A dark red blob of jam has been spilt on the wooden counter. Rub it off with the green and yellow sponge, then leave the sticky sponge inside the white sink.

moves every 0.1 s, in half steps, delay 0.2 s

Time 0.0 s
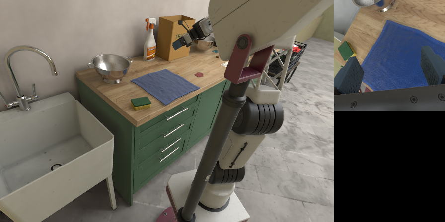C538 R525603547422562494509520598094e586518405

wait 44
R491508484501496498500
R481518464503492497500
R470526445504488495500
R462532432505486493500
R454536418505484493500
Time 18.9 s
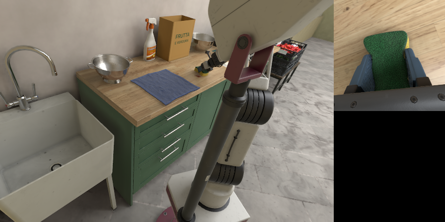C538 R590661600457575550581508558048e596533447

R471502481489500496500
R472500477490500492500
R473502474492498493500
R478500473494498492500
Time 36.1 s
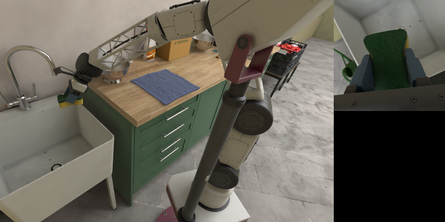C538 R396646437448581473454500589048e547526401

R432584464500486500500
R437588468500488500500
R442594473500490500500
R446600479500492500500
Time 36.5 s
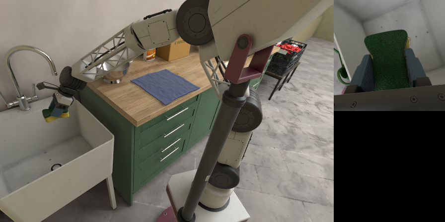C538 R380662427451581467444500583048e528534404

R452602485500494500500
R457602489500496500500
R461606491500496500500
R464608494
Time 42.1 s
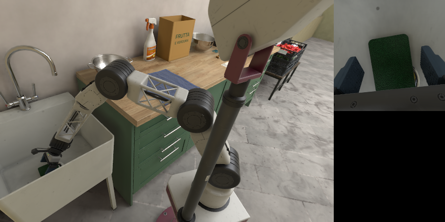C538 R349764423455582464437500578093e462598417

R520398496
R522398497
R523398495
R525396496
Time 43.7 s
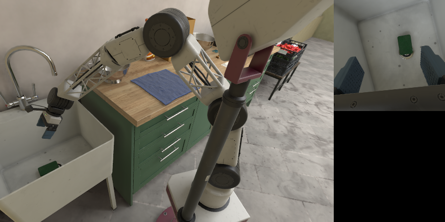C538 R367685420455582464437500578093e507546406

R500500500
hold
hold
hold
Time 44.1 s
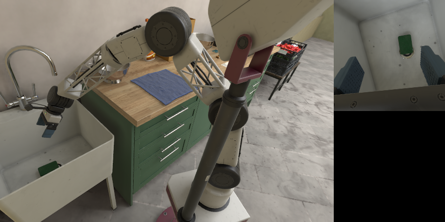C538 R368684420455582463437500578093e508545406

hold
hold
hold
hold
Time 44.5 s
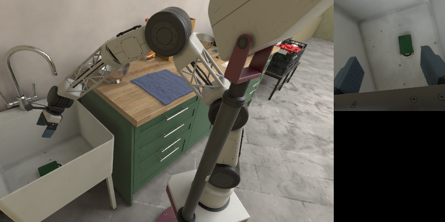C538 R368684420455582463437500578093e508545406

hold
hold
hold
hold
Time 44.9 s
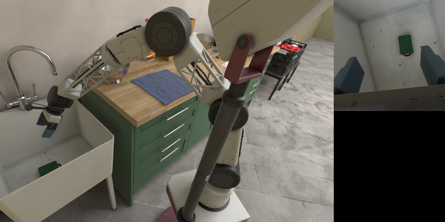C538 R368684420455582463437500578093e508545406

hold
hold
hold
hold
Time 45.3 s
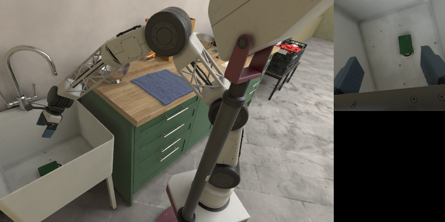C538 R368684420455582463437500578093e508545406

done
